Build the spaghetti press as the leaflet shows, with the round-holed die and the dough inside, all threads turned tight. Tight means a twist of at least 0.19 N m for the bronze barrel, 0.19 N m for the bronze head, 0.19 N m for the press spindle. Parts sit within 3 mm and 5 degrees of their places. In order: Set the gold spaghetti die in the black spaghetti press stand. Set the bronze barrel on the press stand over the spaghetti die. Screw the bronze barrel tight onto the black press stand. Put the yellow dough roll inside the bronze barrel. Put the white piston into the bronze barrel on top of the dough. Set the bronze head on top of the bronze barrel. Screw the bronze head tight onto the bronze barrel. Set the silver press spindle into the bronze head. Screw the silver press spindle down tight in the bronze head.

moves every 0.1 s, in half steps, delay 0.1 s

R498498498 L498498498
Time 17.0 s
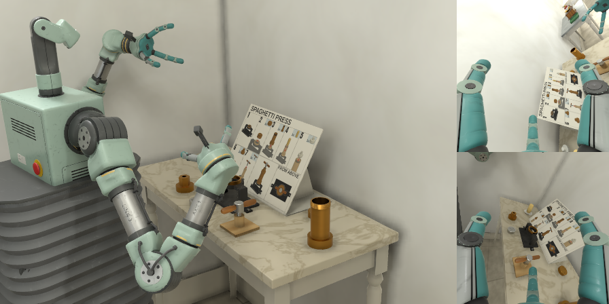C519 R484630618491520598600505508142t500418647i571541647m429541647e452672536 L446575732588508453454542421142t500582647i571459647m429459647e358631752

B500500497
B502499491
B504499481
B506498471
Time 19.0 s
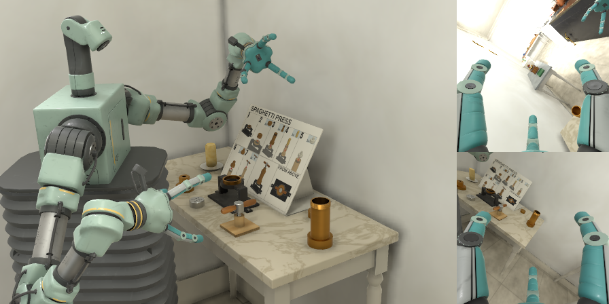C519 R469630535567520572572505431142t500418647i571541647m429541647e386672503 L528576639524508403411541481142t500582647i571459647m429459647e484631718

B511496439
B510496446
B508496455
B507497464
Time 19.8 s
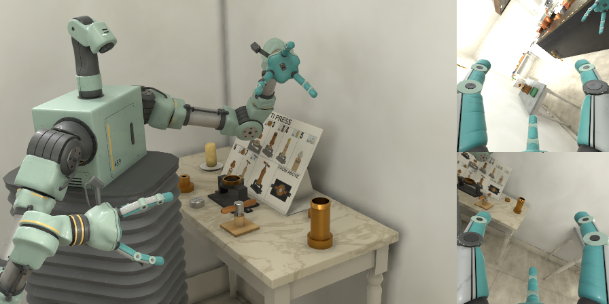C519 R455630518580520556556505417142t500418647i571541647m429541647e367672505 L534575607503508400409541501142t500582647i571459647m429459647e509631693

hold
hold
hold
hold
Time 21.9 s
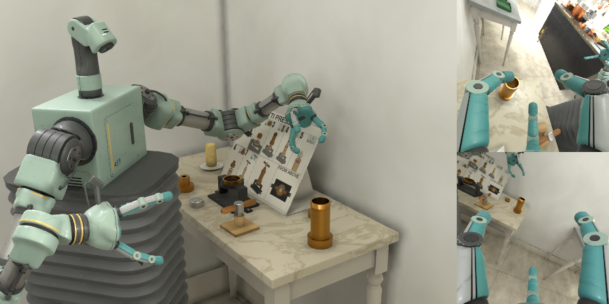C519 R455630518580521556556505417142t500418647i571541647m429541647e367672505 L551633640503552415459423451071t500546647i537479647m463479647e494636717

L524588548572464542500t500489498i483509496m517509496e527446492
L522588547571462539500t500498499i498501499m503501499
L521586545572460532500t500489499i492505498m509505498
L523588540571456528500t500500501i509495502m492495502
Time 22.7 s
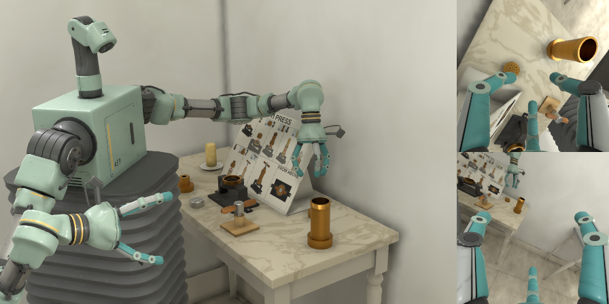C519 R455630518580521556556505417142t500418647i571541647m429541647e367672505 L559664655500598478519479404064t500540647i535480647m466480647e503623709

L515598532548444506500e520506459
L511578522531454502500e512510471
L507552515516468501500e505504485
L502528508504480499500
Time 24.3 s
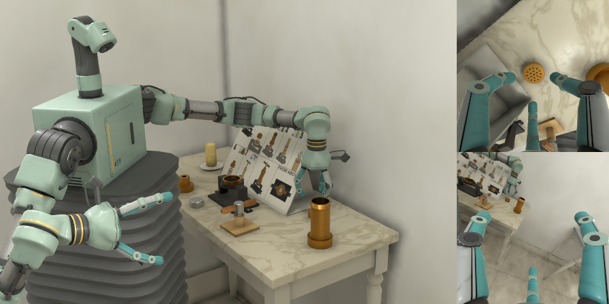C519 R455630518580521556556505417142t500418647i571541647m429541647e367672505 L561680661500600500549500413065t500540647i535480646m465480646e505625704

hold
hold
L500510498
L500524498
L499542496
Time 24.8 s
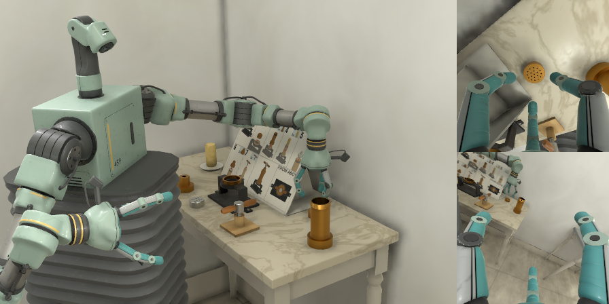C519 R455630518580520556556505417142t500418647i571541647m429541647e367672505 L561682661500600500549500413065t500540647i535480646m465480646e505626704

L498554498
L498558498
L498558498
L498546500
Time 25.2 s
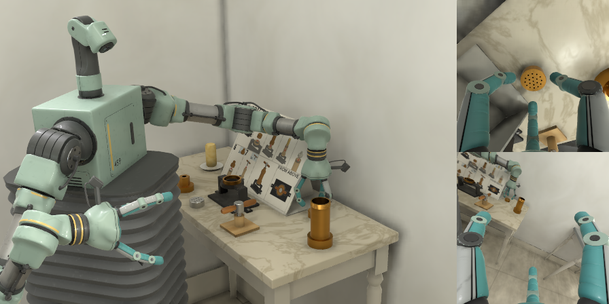C519 R455630518580521556556505417142t500418647i571541647m429541647e367672505 L561691660500600500549500413065t500540647i535480646m465480646e505631703

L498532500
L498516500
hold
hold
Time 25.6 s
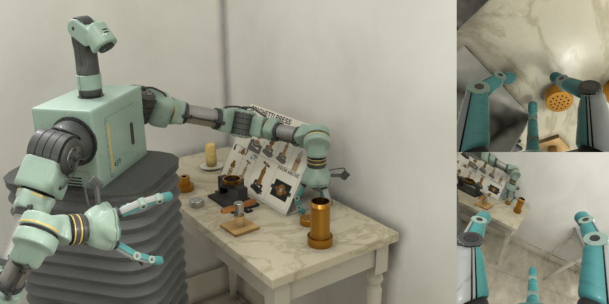C519 R455630518580521556556505417142t500418647i571541647m429541647e367672505 L561695660500600500549500413065t500540647i535480646m465480646e504633702

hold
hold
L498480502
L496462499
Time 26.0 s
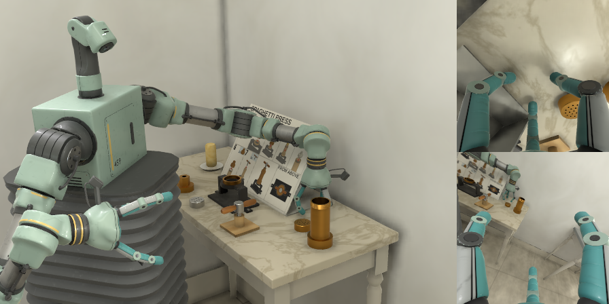C519 R455630518580521556556505417142t500418647i571541647m429541647e367672505 L561695660500600500549500413065t500540647i535480646m465480646e504633702

L489438484500506500500
L476426464500512500500
L467426448500516500500
L463434440500518500500
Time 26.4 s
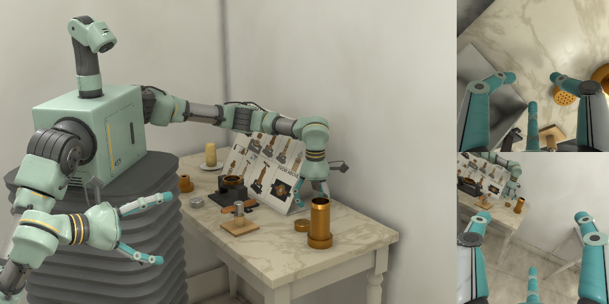C519 R455630518580521556556505417142t500418647i571541647m429541647e367672505 L558684655500600500544500410065t500540647i535480646m465480646e506628703

L467456450500514500500
L476476462500510500500
L483490479
L489498488
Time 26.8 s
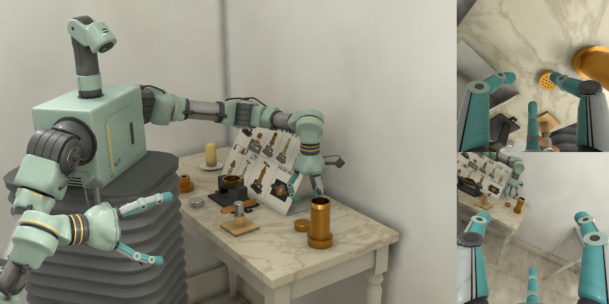C519 R455630518580520556556505417142t500418647i571541647m429541647e367672505 L554680648500600501539500408065t500540647i535480646m465480646e507625701

L495498495498502500500
hold
hold
L498498500
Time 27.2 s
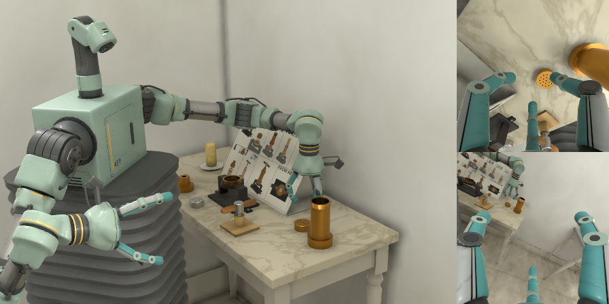C519 R455630518580520556556505417142t500418647i571541647m429541647e367672505 L554680648500600500538500408065t500540647i535480646m465480646e507626701

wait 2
L490504492500476500500
L481514479500450500500
L472526465500418500500e502524481
L467536458500400500500e503524477
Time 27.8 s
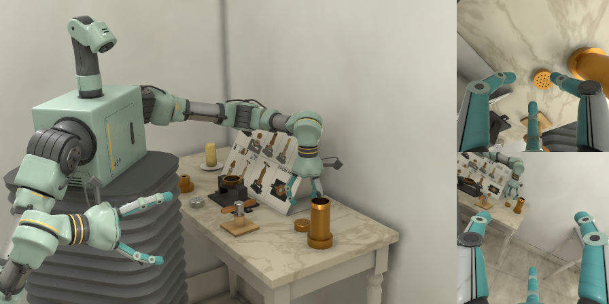C519 R455630518580521556556505417142t500418647i571541647m429541647e367672505 L552682645500600500557500418065t500540647i535480646m465480646e507628700

L470554463502414500500e500526480
L479568476500440500500
L488566490500470500500
L493552497
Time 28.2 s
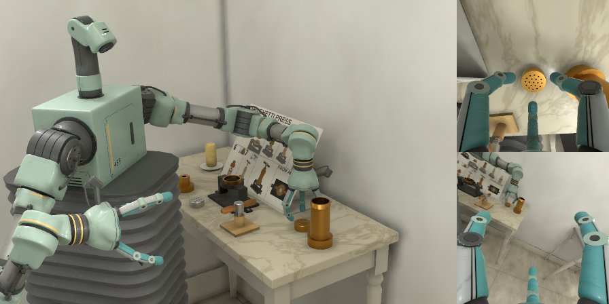C519 R455630518580520556556505417142t500418647i571541647m429541647e367672505 L548693640500600500585500447065t500540647i535480646m465480646e506633697

L498528500500496500500
hold
hold
hold
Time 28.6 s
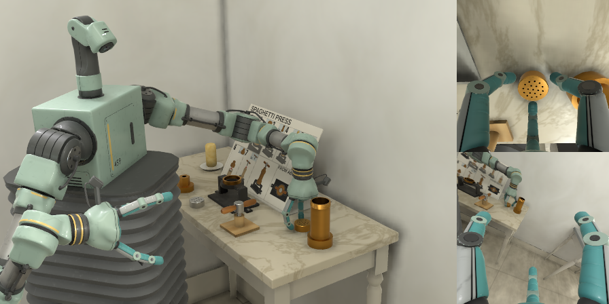C519 R455630518580520556556505417142t500418647i571541647m429541647e367672505 L548695640500600500585500448065t500540647i535480646m465480646e506635696

hold
Lt500492500i493504500m507504500
Lt500488500i490506500m510506500
Lt500488500i490506500m510506500
Lt500496499i495503499m504503499
Lt500489495i487508494m513508494
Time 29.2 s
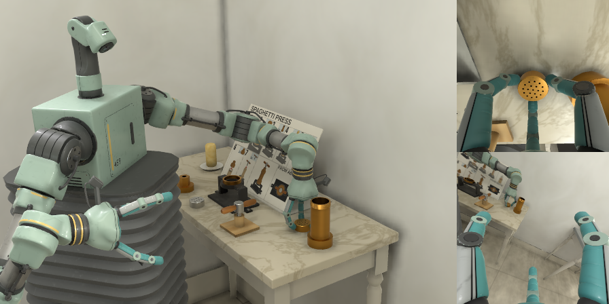C519 R455630518580520556556505417142t500418647i571541647m429541647e367672505 L548695640500600500585500448047t500531647i527484647m473484647e506635696

Lt500480491i475515487m524514487
L496488503t500476489i472517484m528516484
L495470505500498500500t500475489i470518483m530517483
L483448518500494500500i470518482
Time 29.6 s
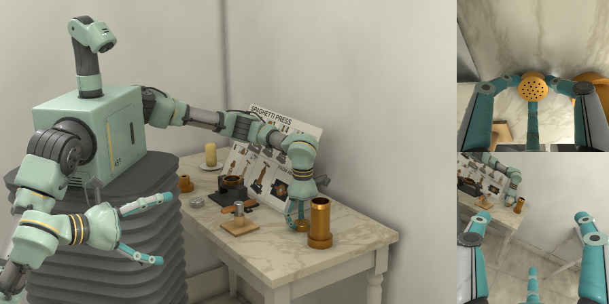C519 R455630518580521556556505417142t500418647i571541647m429541647e367672505 L548695640500600500585501448044t500530646i526485646m474485645e506635697

L463434538500486500500t500475489m530518483
L439426561500476500500
L421426581500466500500
L409430594500458500500
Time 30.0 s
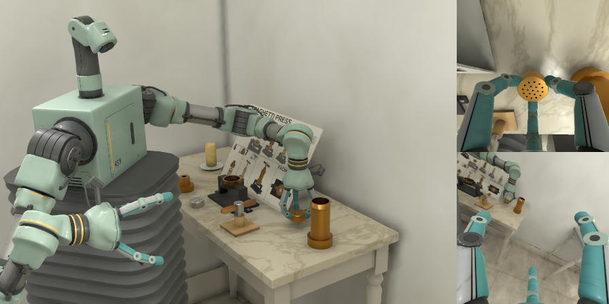C519 R455630518580520556556505417142t500418647i571541647m429541647e367672505 L540684648500600500590500457043t500530646i526485646m474485645e503630707

L402436600500452500500
L398442602500448500500
L396444603500446500500
L397448605500446502500
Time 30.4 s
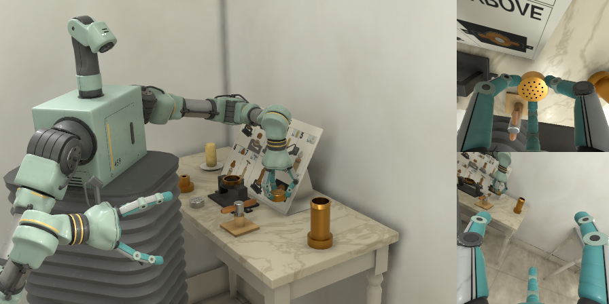C519 R455630518580520556556505417142t500418647i571541647m429541647e367672505 L524675664501600500599499484043t500530646i526485646m474485645e491625725

L395450605500446502500
L395456607500450502500
L395460607500452500500
L402468600500460500500
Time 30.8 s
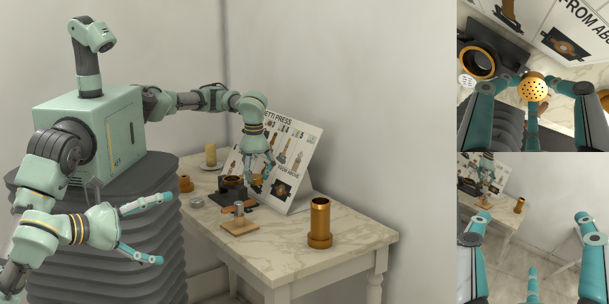C519 R455630518580521556556505417142t500418647i571541647m429541647e367672505 L508668681500600500599500513043t500530646i526485646m474485645e473616742

L412478587500468502500
L434488565500478502500
L455498542500486502500
L476504521
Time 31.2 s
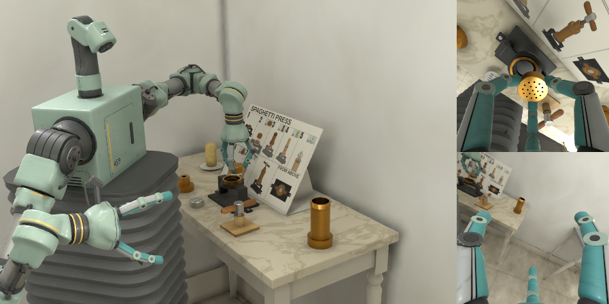C519 R455630518580521556556505417142t500418647i571541647m429541647e367672505 L496666693500600500596500527043t500530646i526485646m475485645e456601751

L488504511
L495502505500498500500
hold
L496498501
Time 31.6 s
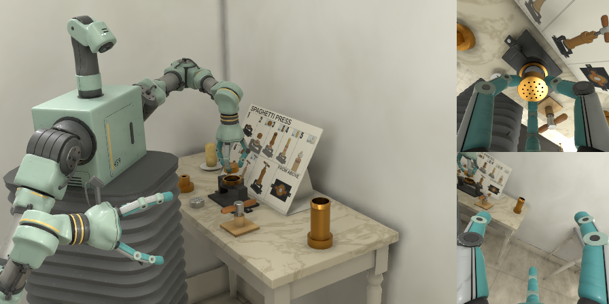C519 R455630518580521556556505417142t500418647i571541647m429541647e367672505 L495668695499600500596501529043t500530646i526485646m475485645e454599751

Li469517482
hold
hold
L500504500
L500514500
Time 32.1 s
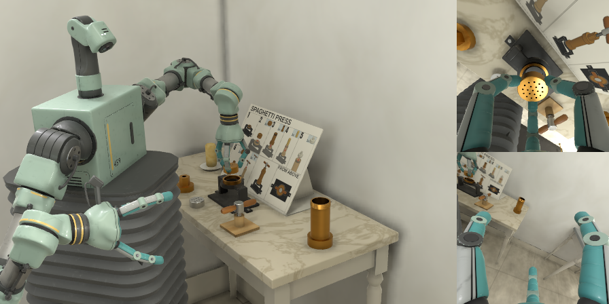C519 R455630518580521556556505417142t500418647i571541647m429541647e367672505 L495668695500600500596500530043t500530646i526485646m474485645e454599751

L500526500
L500532500502500498500
L498530500
L498522500
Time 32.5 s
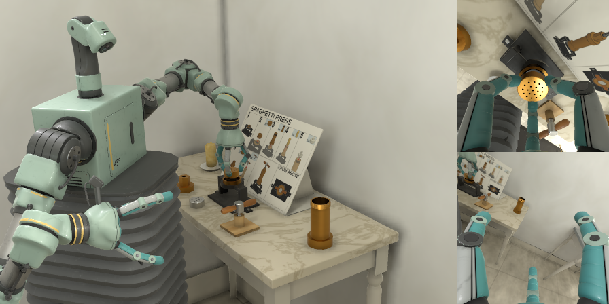C519 R455630518580521556556505417142t500418647i571541647m429541647e367672505 L495674695500600500596500530043t500530646i526485646m474485645e455601751

L498514500
L498512500
L498512500
L498510500
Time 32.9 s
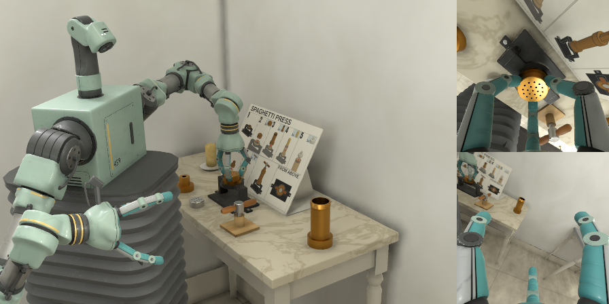C519 R455630518580521556556505417142t500418647i571541647m429541647e367672505 L495676695500600501596499530043t500530646i525485645m474485645e456601751

hold
hold
hold
L498502500500502500500t500481492i476513488m523514488
L498500500t500493498i491505497m508505497
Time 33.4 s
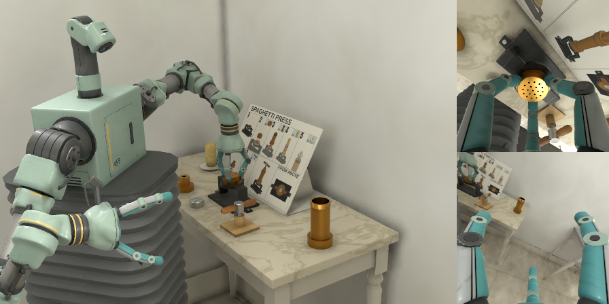C519 R455630518580520556556505417142t500418647i571541647m429541647e367672505 L495676695500600500596500529043t500530646i526485645m474485645e456601751

L498500500500504500500t500501500i501500500m499500500
L498496500t500502500i502499500m499499500
L498480500t500503499i503498500m498498500
L502462498t500503499i503498500m497498500
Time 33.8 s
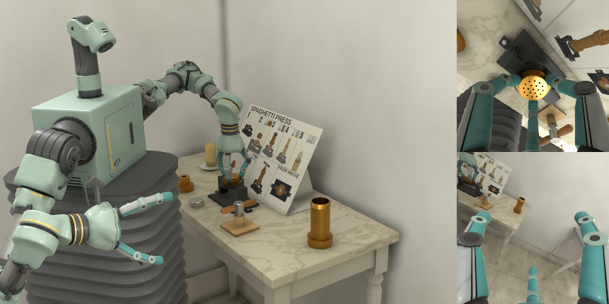C519 R455630518580521556556505417142t500418647i571541647m429541647e367672505 L495676695500600500596500528049t500533646i528484645m472484645e456601751

L518446476500492500500t500509501i509495501m491494501
L537442452500484500500m492495501
L560448423500470500500
L575454405500460500500t500503500
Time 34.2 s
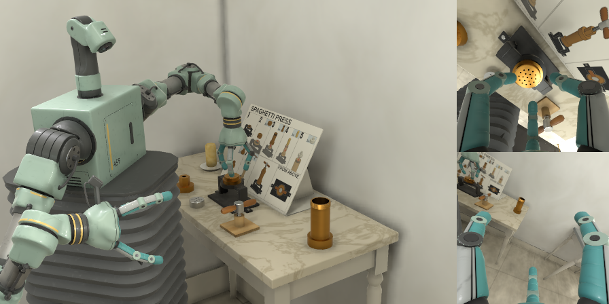C519 R455630518580521556556505417142t500418647i571541647m429541647e367672505 L500668689500600500594500535066t500541647i536480646m464479646e463608748

L582460391500452500500
L585464387500446500500
L585468385500442500500m499500500e630534388
L585472385500438500500e620502386
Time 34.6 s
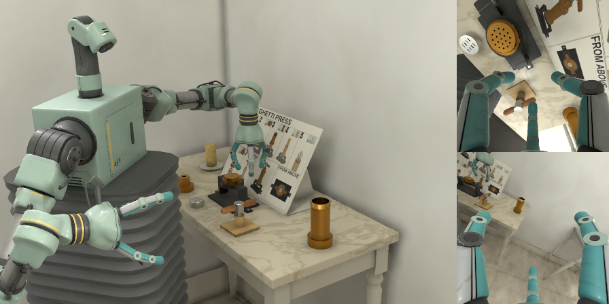C519 R455630518580521556556505417142t500418647i571541647m429541647e367672505 L516662669500600500578500563069t500543646i536479646m463479646e485621733

L585474387500436500500e606478391
L587476386502434500500e596468391
L589478388502434498500e585466389
L589480388500434498500e576468384
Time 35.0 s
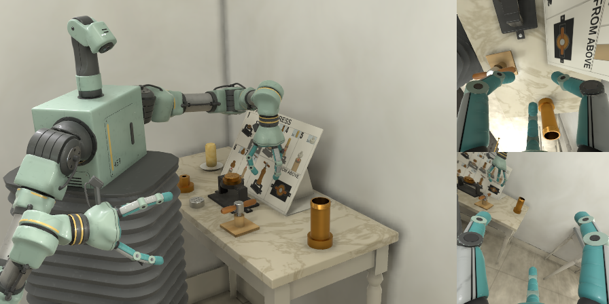C519 R455630518580521556556505417142t500418647i571541647m429541647e367672505 L530658650499600501550500587069t500543646i536479646m463479646e501617715

L589482388500436498500e567472380
L587484386500438498500e560478373
L589488386500442498500e553474369
L587492388500448498500e544474366
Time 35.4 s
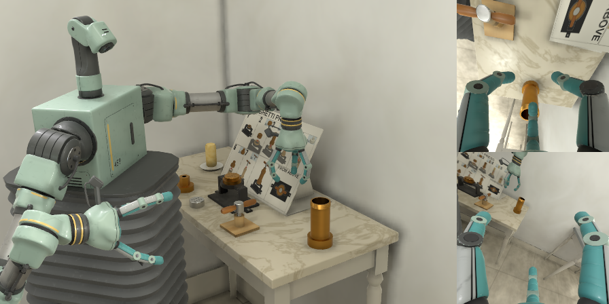C519 R455630518580521556556505417142t500418647i571541647m429541647e367672505 L543656634499600501521499598069t500543646i536479646m463479646e512612695

L579498398500456498500
L570502412500466498500
L552510434500476498500
L534516456500484498500
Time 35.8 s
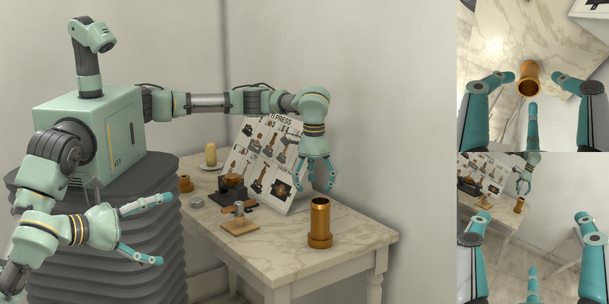C519 R455630518580520556556505417142t500418647i571541647m429541647e367672505 L555657619499600501500499600069t500543646i536479646m463479646e516609676

L518514478
hold
hold
hold
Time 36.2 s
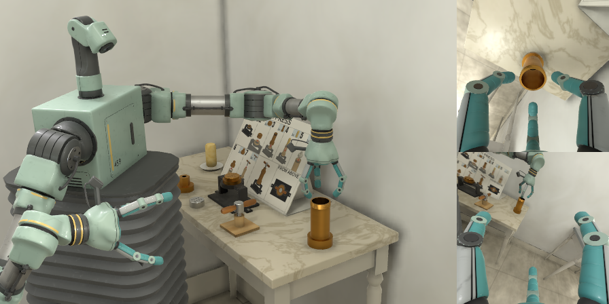C519 R455630518580520556556505417142t500418647i571541647m429541647e367672505 L558659616500600501496499600069t500543646i536479646m463479646e517610672

hold
L498510502498500500500
L497524505
L497544505
L497556505
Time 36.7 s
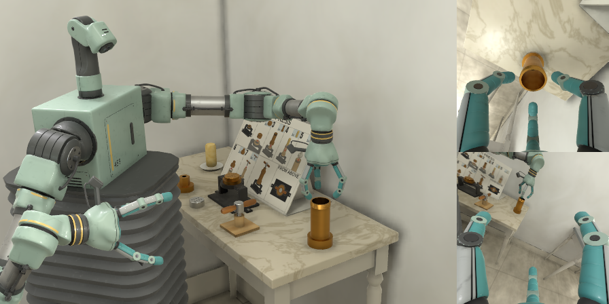C519 R455630518580520556556505417142t500418647i571541647m429541647e367672505 L558661616500600500496500600069t500543646i536479646m463479646e517613672

L496562503
L498560502e496530499
L498548502
L498534502
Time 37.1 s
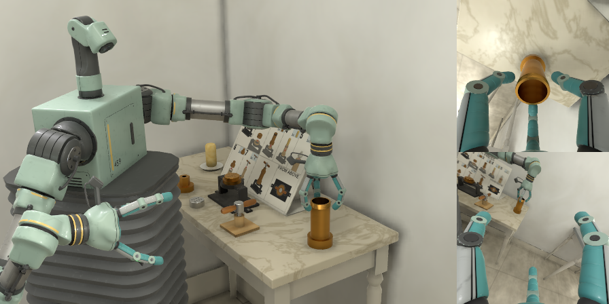C519 R455630518580520556556505417142t500418647i571541647m429541647e367672505 L558671616500600500496500600069t500543646i536479646m463479646e516618673

hold
hold
hold
hold
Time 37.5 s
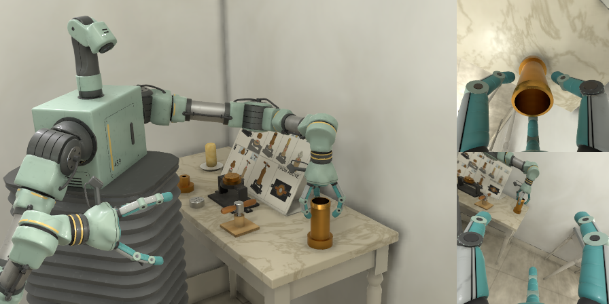C519 R455630518580520556556505417142t500418647i571541647m429541647e367672505 L558674616500600500496500600069t500543646i536479646m463479646e516619673

Lt500492500i493504500m507504500
Lt500488500i490506500m510506500
L498498502t500492500i494504500m507504500
Lt500493499i491505498m510505498
Lt500485495i480511492m519511493
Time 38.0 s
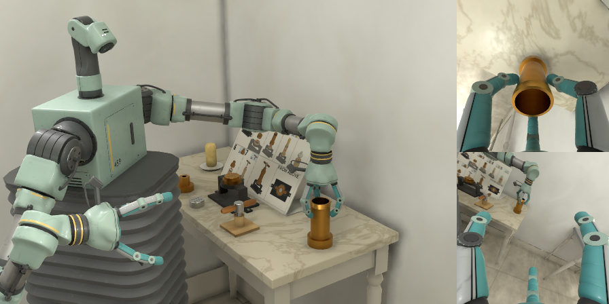C519 R455630518580520556556505417142t500418647i571541647m429541647e367672505 L558674616500600500496500600051t500533647i529483646m471483646e516619673

Lt500478491i472516486m528516487
L496488503i473515487m526515488
L496472503t500481493i475515489m524514489
L489450515498496498500t500482493i476514489m523513489
L476428531498490498500t500483493i477514489
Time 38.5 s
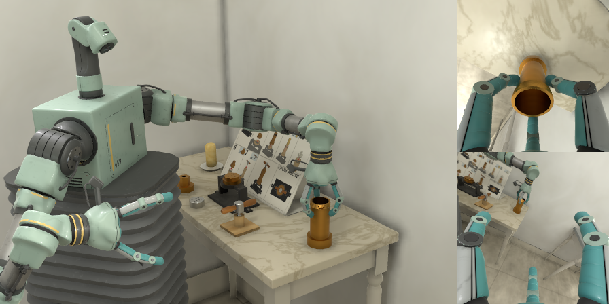C519 R455630518580521556556505417142t500418647i571541647m429541647e367672505 L557672616499600500496500600049t500532646i528483646m472484646e516618673

L456418554500484498500t500483494m522513490
L438416576500478500500i477514490
L429422590500474500500
L422432600500468500500
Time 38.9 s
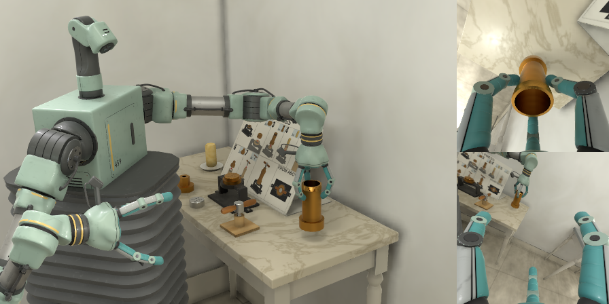C519 R455630518580520556556505417142t500418647i571541647m429541647e367672505 L549661626501600500485501599049t500532646i528484646m472484646e514613687

L419440602500466500500
L417446603500464502500t500484494i478513490m521512490
L415450603500462502500
L413454605500460502500i479513490m521511491
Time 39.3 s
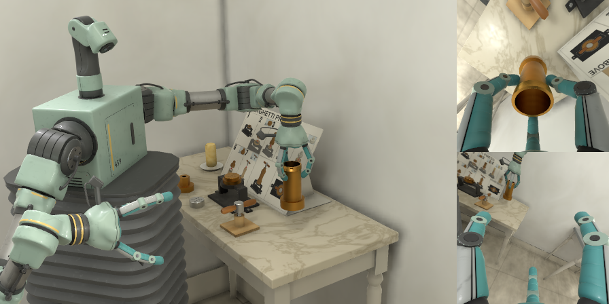C519 R455630518580520556556505417142t500418647i571541647m429541647e367672505 L537652643501600500466501594049t500532646i528484646m472484646e508610705

L413458605500460502500
L414460607500458502500
L413462605500460502500
L413464605500460500500
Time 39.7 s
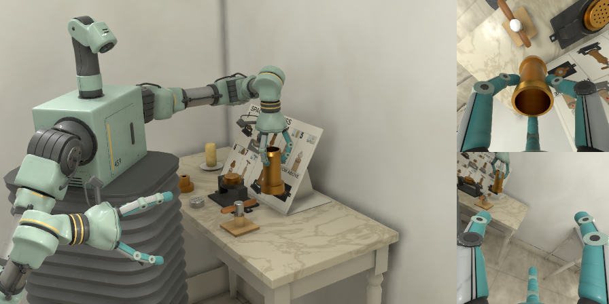C519 R455630518580521556556505417142t500418647i571541647m429541647e367672505 L523647660500600499446501584049t500532646i528484646m472484646e497609722

L413468605500462500500
L414470607500464500500
L412474608500466502500
L412476608500468502500
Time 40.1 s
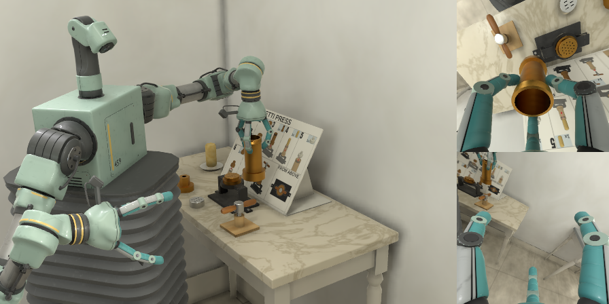C519 R455630518580521556556505417142t500418647i571541647m429541647e367672505 L508643679501600499428501569049t500532646i528484646m472484646e481607738

L418482598502472502500
L428490586502478500500
L444498565502486500500
L462506543500490500500
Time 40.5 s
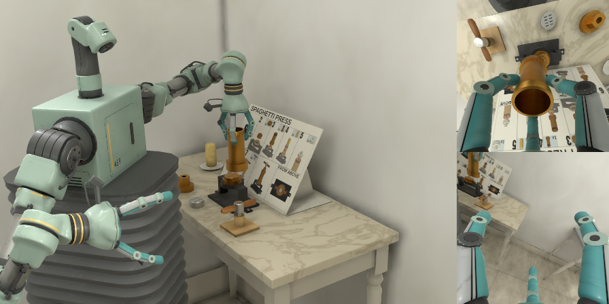C519 R455630518580521556556505417142t500418647i571541647m429541647e367672505 L496642693501600500420501560049t500532646i528484646m472484646e461602749

L478506523
hold
hold
hold
